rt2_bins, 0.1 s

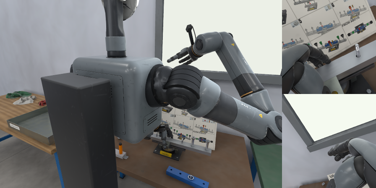R 430 -39 567, 3 88 -48, 100 -5 -4, 96, tips 17 -13 122, 29 106 124, 6 107 125, -18 107 121. L 406 -30 86, 7 -28 -96, -99 -15 -2, 82, tips 17 2 124, 28 -96 125, 6 -96 125, -14 -43 56. Base. Camera -317 -371 648, 76 57 -31, 59 -81 -1

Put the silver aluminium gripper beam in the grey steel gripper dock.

0 128 128 128 128 128 128 0 128 128 128 128 128 128 128 128 128 128 128 128 128 128 126 128 128 128 76 128 128 128 128 128 128 128 128 128 128 128 128 128 128 128
